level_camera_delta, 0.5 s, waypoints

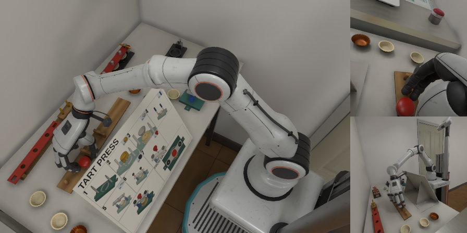R -307 925 397, 14 98 -12, -79 4 -62, 49, tips 22 31 177, 34 101 178, 9 101 178, -14 57 94, -30 56 85. Base. Camera 973, 2 84 54, 100 -2 0

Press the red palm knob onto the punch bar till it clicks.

R500502499501500500481t500508500i500493500m500492500r500500499l500500500 B500500499
